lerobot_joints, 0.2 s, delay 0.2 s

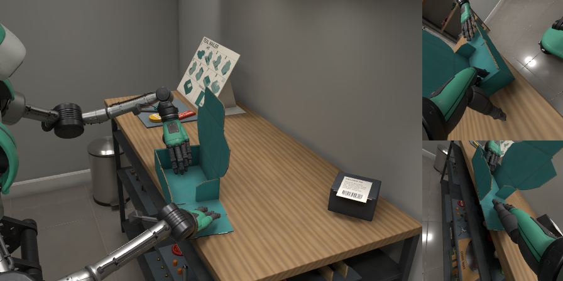R joints 23 59 -14 106 87 -53 -39, 524 -253 770, 15 15 -98, 61 77 21, 28, tips 56 104 75, 27 141 100, 5 153 102, -17 142 101, -40 123 85. L joints 67 21 -33 67 71 -93 -73, 614 133 800, 11 6 -99, 11 99 7, 96, tips 15 7 124, 21 -102 125, 4 -110 124, -12 -102 122, -28 -101 104. Torso joints 162. Base. Camera 216 -1054 1452, 37 83 -42, 91 -40 1
{"right_j1.pos": 22.8, "right_j2.pos": 59.2, "right_j3.pos": -14.2, "right_j4.pos": 106.2, "right_j5.pos": 87.4, "right_j6.pos": -53.4, "right_j7.pos": -38.6, "right_grip.pos": 29, "right_thumb_x.pos": 55.5, "right_thumb_y.pos": 103.8, "right_thumb_z.pos": 74.5, "right_index_x.pos": 26.5, "right_index_y.pos": 140.8, "right_index_z.pos": 100.4, "right_middle_x.pos": 4.5, "right_middle_y.pos": 153.4, "right_middle_z.pos": 101.9, "right_ring_x.pos": -17.1, "right_ring_y.pos": 142.4, "right_ring_z.pos": 100.8, "right_little_x.pos": -39.8, "right_little_y.pos": 122.6, "right_little_z.pos": 84.9, "left_j1.pos": 66.6, "left_j2.pos": 21.4, "left_j3.pos": -32.5, "left_j4.pos": 67.4, "left_j5.pos": 71.0, "left_j6.pos": -93.3, "left_j7.pos": -73.0, "left_grip.pos": 100, "left_thumb_x.pos": 14.9, "left_thumb_y.pos": 7.3, "left_thumb_z.pos": 124.5, "left_index_x.pos": 21.1, "left_index_y.pos": -101.9, "left_index_z.pos": 124.9, "left_middle_x.pos": 3.8, "left_middle_y.pos": -110.2, "left_middle_z.pos": 124.3, "left_ring_x.pos": -12.4, "left_ring_y.pos": -101.9, "left_ring_z.pos": 122.0, "left_little_x.pos": -28.0, "left_little_y.pos": -101.0, "left_little_z.pos": 104.0, "t1.pos": 162.0, "forward.pos": 0.0, "left.pos": 0.0, "turn_left.pos": 0.0}

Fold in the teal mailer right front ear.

{"right_j1.pos": -11.3, "right_j2.pos": 63.3, "right_j3.pos": 12.6, "right_j4.pos": 121.2, "right_j5.pos": 92.5, "right_j6.pos": -50.5, "right_j7.pos": -42.6, "right_grip.pos": 30, "right_thumb_x.pos": 56.3, "right_thumb_y.pos": 103.4, "right_thumb_z.pos": 74.8, "right_index_x.pos": 26.5, "right_index_y.pos": 143.8, "right_index_z.pos": 96.4, "right_middle_x.pos": 3.9, "right_middle_y.pos": 153.7, "right_middle_z.pos": 101.5, "right_ring_x.pos": -17.5, "right_ring_y.pos": 145.6, "right_ring_z.pos": 96.2, "right_little_x.pos": -39.9, "right_little_y.pos": 122.6, "right_little_z.pos": 85.2, "left_j1.pos": 66.7, "left_j2.pos": 20.9, "left_j3.pos": -34.0, "left_j4.pos": 66.7, "left_j5.pos": 69.3, "left_j6.pos": -93.0, "left_j7.pos": -72.9, "left_grip.pos": 100, "left_thumb_x.pos": 15.0, "left_thumb_y.pos": 7.9, "left_thumb_z.pos": 124.2, "left_index_x.pos": 21.3, "left_index_y.pos": -100.7, "left_index_z.pos": 125.2, "left_middle_x.pos": 3.6, "left_middle_y.pos": -112.5, "left_middle_z.pos": 124.7, "left_ring_x.pos": -12.4, "left_ring_y.pos": -102.3, "left_ring_z.pos": 122.0, "left_little_x.pos": -28.0, "left_little_y.pos": -101.7, "left_little_z.pos": 104.2, "t1.pos": 161.5, "forward.pos": 0.0, "left.pos": 0.0, "turn_left.pos": 0.0}
